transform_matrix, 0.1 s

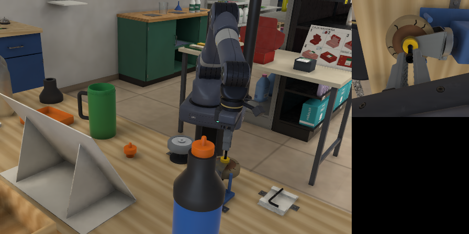R 621 173 948, -1 0 -100, 100 -7 -1, 11. Base. Camera 1564 264 1438, -88 -24 -40, -28 96 5
matrix: 0.069 0.998 -0.006 0.621 0.998 -0.069 -0.001 0.173 -0.001 -0.006 -1.000 0.948; gripper: 0.011
base: 0.000 0.000 0.000

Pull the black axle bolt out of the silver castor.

matrix: 0.334 0.943 -0.006 0.620 0.943 -0.334 0.000 0.172 -0.002 -0.006 -1.000 0.959; gripper: 0.000
